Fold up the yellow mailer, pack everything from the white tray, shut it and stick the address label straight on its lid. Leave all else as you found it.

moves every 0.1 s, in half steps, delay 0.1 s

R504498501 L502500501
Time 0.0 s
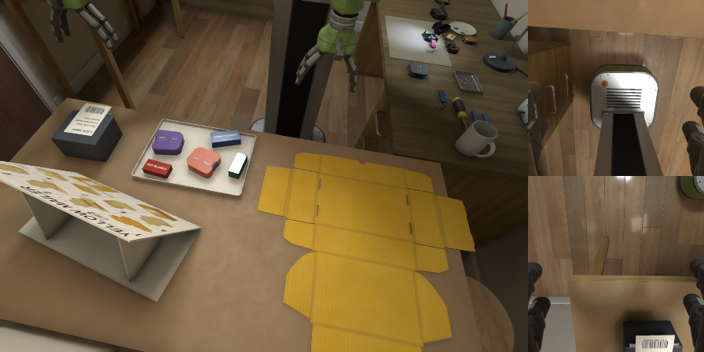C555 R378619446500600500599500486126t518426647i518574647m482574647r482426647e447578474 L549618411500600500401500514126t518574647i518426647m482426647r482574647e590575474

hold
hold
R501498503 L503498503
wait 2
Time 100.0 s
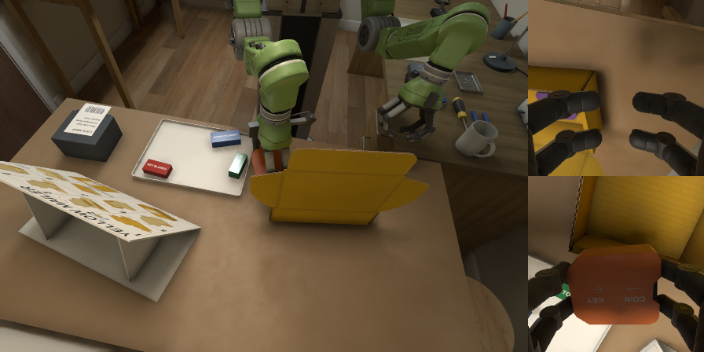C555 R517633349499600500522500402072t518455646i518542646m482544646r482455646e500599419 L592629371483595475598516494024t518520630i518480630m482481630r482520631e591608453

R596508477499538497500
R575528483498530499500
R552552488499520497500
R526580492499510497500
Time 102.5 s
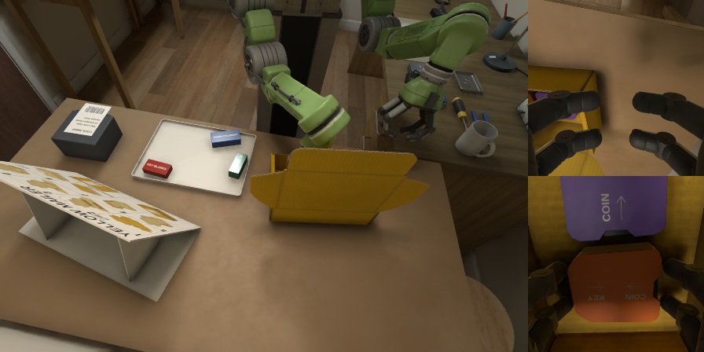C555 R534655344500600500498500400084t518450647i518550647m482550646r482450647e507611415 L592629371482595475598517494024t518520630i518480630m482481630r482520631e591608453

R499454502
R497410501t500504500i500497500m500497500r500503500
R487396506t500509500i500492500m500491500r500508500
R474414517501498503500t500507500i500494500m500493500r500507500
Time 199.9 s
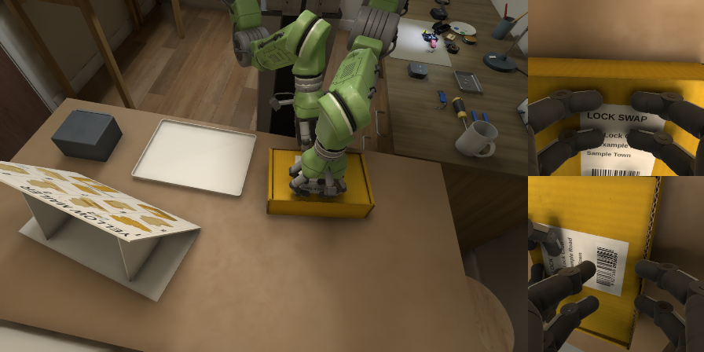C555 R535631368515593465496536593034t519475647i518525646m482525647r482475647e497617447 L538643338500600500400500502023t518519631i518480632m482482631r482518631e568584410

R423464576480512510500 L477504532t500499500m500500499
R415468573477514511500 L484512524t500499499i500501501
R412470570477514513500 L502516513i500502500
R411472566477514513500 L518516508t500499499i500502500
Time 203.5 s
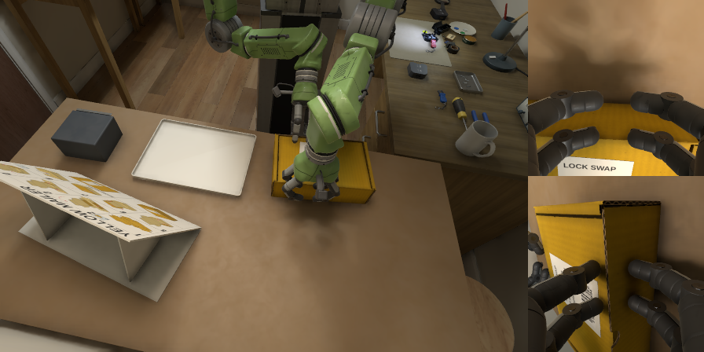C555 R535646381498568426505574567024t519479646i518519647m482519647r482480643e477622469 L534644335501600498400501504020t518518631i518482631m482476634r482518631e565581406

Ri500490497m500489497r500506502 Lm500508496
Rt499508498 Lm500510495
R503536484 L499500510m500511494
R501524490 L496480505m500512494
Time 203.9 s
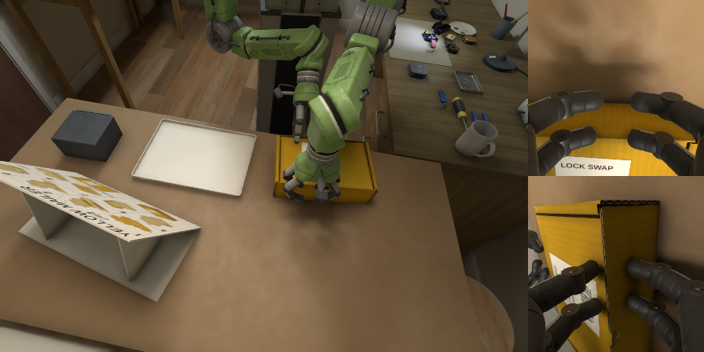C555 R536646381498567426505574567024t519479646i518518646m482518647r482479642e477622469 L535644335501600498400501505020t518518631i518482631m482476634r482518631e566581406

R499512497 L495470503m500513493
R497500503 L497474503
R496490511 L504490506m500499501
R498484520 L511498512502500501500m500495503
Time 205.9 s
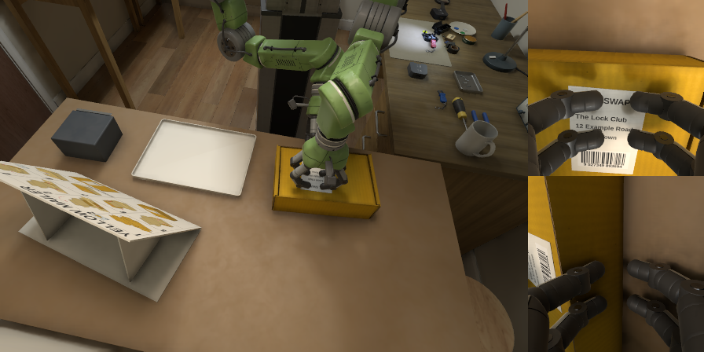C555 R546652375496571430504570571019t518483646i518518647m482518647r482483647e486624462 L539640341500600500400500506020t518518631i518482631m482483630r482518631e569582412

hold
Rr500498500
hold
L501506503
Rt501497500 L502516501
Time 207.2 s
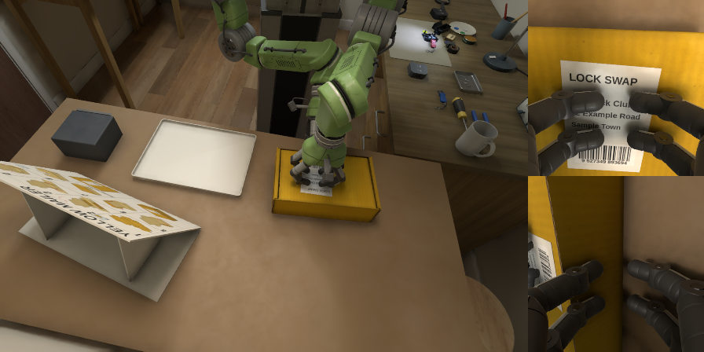C555 R546652374496571429504571571020t519482646i518518647m482518647r482481647e487624462 L540644348500600499400500507018t518517630i518483630m482482630r482518630e571587420

L505506544t500501502i500498502
L503506543
L503498535
R502500501t500498501 L501484521
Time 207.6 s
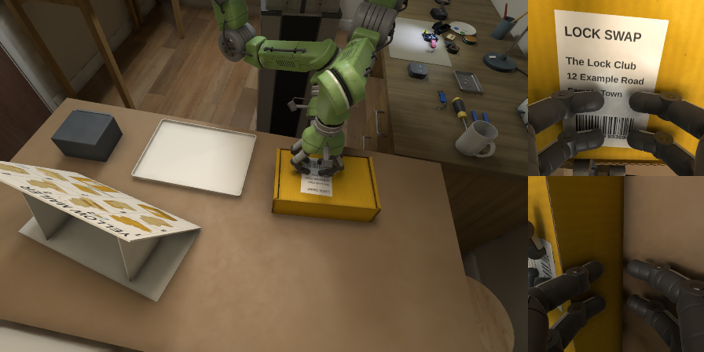C555 R545652374496571430504571571020t518482647i518518647m482518647r482482647e487624462 L540644356500600499400500507019t518517630i518482630m482482630r482518631e573589427

L505478491t500501501
L511484453t500500499i500500499
L519496428
L520498420i500501499
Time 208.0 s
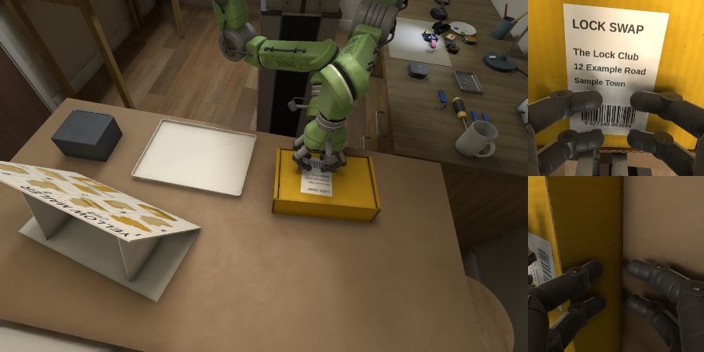C555 R546652374496571429504571571020t518482647i518518647m482518647r482482647e487624462 L542641351500600500400500507021t519518631i518481631m482482630r482518631e572586420

L516500438
L508508469
L504514495
L501516503
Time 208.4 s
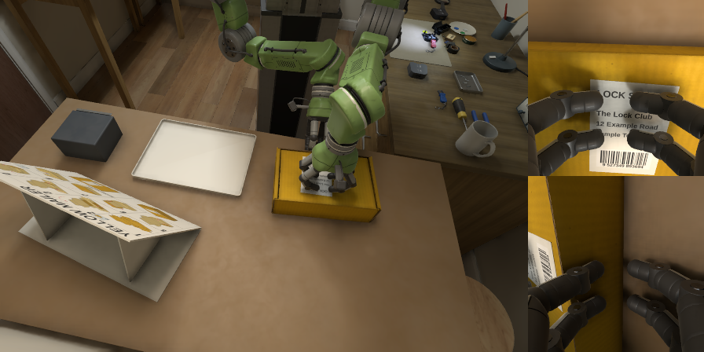C555 R546652374496571429504571571020t518482647i518518647m482518647r482482647e487624462 L544643341500600501400500507020t519518631i518482630m482482630r482518631e571584413

L501514511
L502510526
L504508539
L504508546
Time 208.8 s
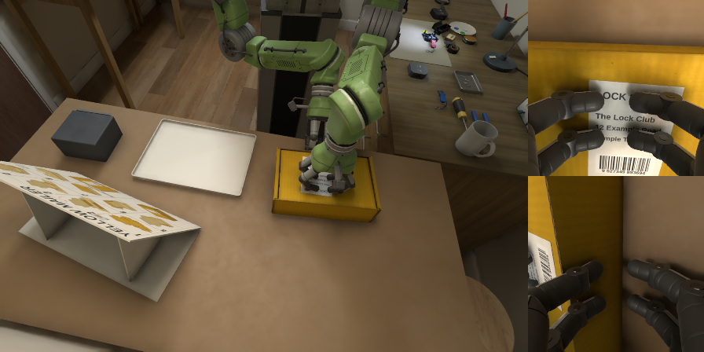C555 R546652374496571430504571571020t518482647i518518647m482518647r482482647e487624462 L545644343500600499400500507018t519517630i518483629m482482630r482518630e572586417

Rt500498500 L504506546t500501502i500499502
L503506543i500498502
L503506543
L502506545
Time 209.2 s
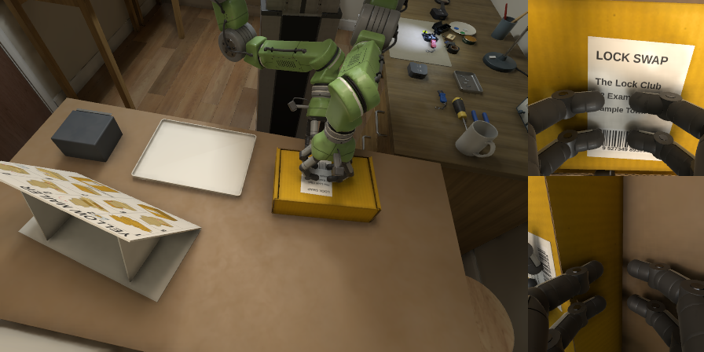C555 R546652374496571430504571571020t518482646i518518647m482518647r482482647e487624462 L545644351500600499400500507018t519517630i518483630m482482630r482518631e574589424

L503506537t500502502
L503506522i500498502
hold
L501506504
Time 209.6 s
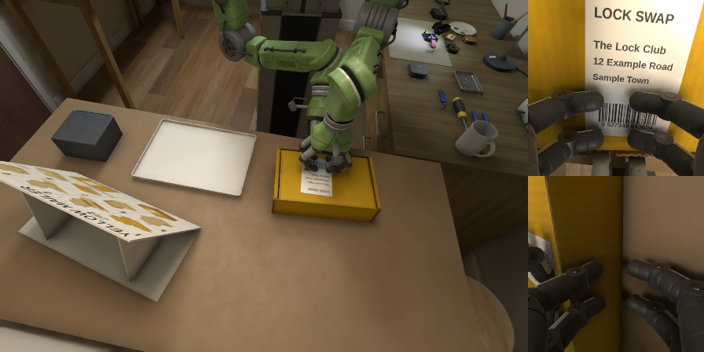C555 R546652374496571430504571571021t518482646i518518647m482518647r482482647e487624462 L546644357500600499400500507019t519518631i518482631m482482630r482518631e575590428

hold
Rt500499501 L506488506
L516454508500498500500
R487486515t500492501i500506500m500506500r500494500 L537434510496492501500t500506500i500494500m500494501r500506500
R465464537504500499500t500484500i500512500m500512500r500488500 L564440517491488501500t500510500i500489499m500488501r500511500
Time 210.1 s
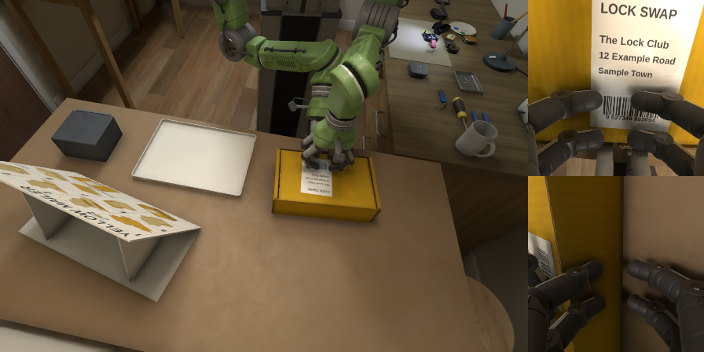C555 R546652374496571430504571571020t518482647i518518647m482518647r482482647e486624462 L548638357500600499400500506022t519519632i518481632m482482630r482518631e577587430

R442442548509502499500t500484500i500514500m500514500r500486500 L585456522491486503500t500513500i500487500m500486502r500514501
R429432544511502499500t500492499 L599466526489484503500
R423430536513504500500t500499500 L603472526487482502500m500494501
R420428531513504500500 L605474526487480502500
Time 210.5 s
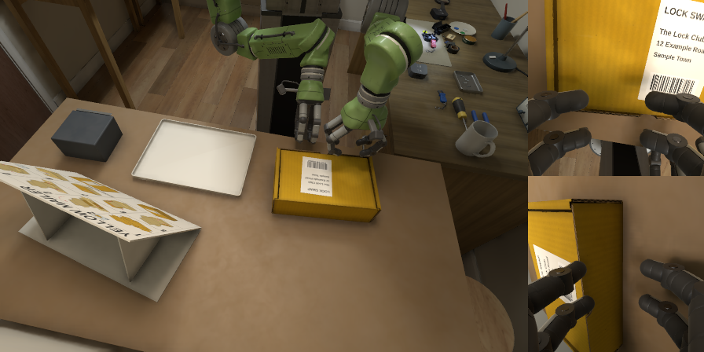C555 R533640383497575434505566575050t518466647i518532647m482532647r482469647e478620469 L565630361498600490400497496048t519532632i518468632m482469632r482532632e585589441

R420428526515504501500t500501500r500499500 L606474524487480502500
R419428528515504501500 L606474524489482503500
R437442524512502502500 L606474524487482502500
R468470513506502502500 L603474526487482502500
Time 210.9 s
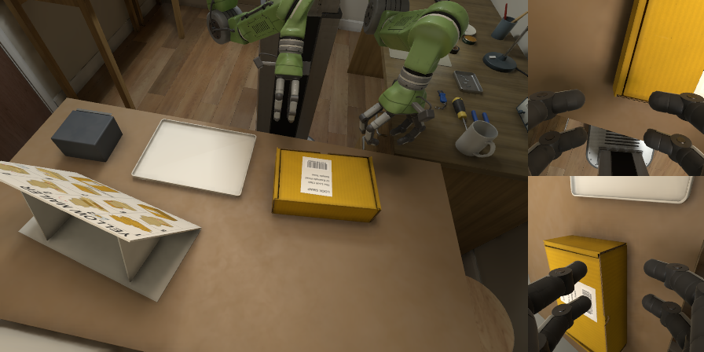C555 R517626389496581442507559581050t518467647i518533647m482533647r482467647e477615475 L587625366496598480402493483050t519533632i518467632m482467632r482533632e590593450

R491492503 L582480521489486501500
L543490510496492499500
hold
hold
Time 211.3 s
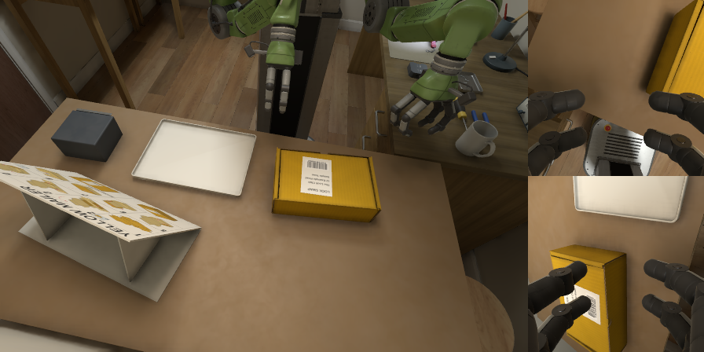C555 R515624390495582443507557582050t518467647i518533647m482533647r482467647e477615476 L600622369497597474403491476050t519533632i518467632m482467632r482533632e591593454

L500498500
hold
hold
R499498502
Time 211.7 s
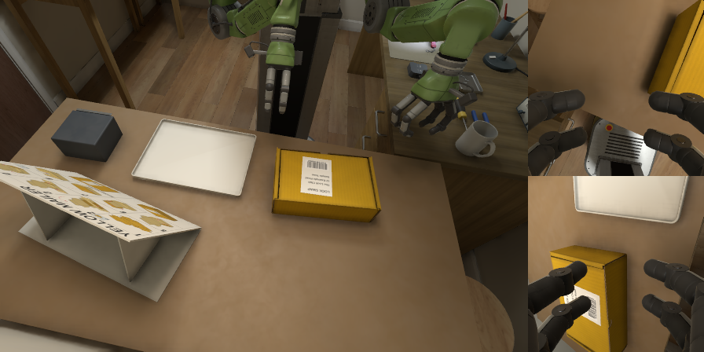C555 R515624390495582443507557582050t518467647i518533647m482533647r482467647e477615475 L600621368498597475403492475050t519533632i518467632m482467632r482533632e591593454

hold
L499500502
R499500502
hold
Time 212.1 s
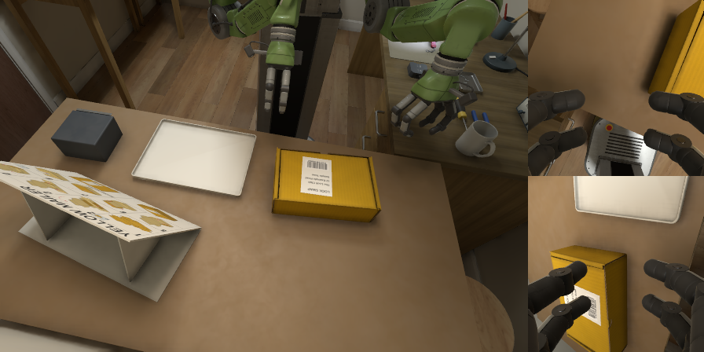C555 R515624390495582443507557582050t518467647i518533647m482533647r482467647e477615476 L600622369498597475403492475050t519533632i518467632m482467632r482533632e591593454

hold
hold
hold
hold
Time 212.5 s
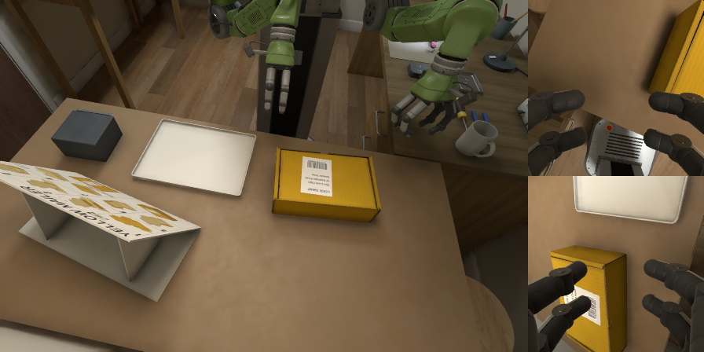C555 R515624390495582443507557582050t518467647i518533647m482533647r482467647e477615476 L600622369498597475403492475050t519533632i518467632m482467632r482533632e591593454

done
